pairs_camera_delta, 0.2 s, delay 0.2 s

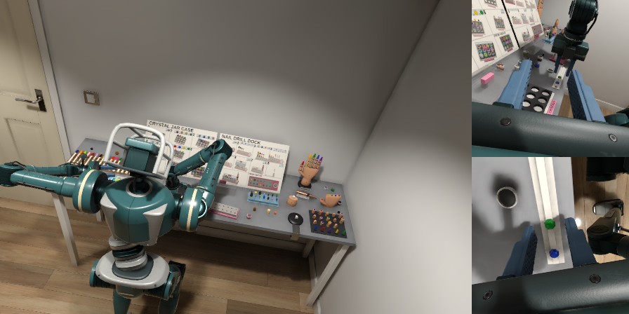R -329 244 1742, -4 78 63, -1 63 -78, 34. L -624 74 1642, 97 2 22, 16 63 -76, 44. Base. Camera 1369, 16 -76 -63

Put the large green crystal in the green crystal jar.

R: position x=-2 y=+7 z=+6 rotation rx=+0.3 ry=+0.3 rz=-0.3 grip=-10 | L: position x=+0 y=+0 z=+0 | base forward=+0 left=+0 turn_left=+0.0
